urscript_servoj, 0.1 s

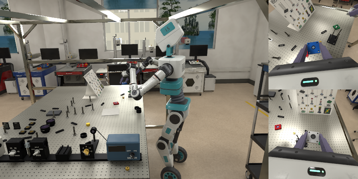R joints 56 59 -47 127 -129 77 44, 537 -216 233, 70 18 -70, 25 -97 0, 53. L joints 45 27 -32 122 -136 95 22, 523 90 226, 58 -37 -73, -54 -84 0, 53. Torso joints 375. Base. Camera -358 1825 741, 38 -88 -29, -92 -39 -2
servoj([0.9688, 1.0240, -0.8202, 2.2143, -2.2488, 1.3392, 0.7699]) # right
rq_move(149) # right
servoj([0.7778, 0.4796, -0.5541, 2.1364, -2.3712, 1.6567, 0.3758]) # left
rq_move(149) # left
set_torso([0.375])
set_base([0.000, 0.000, 0.0000])

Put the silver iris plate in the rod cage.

rq_move(169) # right
servoj([0.7875, 0.4663, -0.5657, 2.1207, -2.3637, 1.6476, 0.3591]) # left
rq_move(169) # left
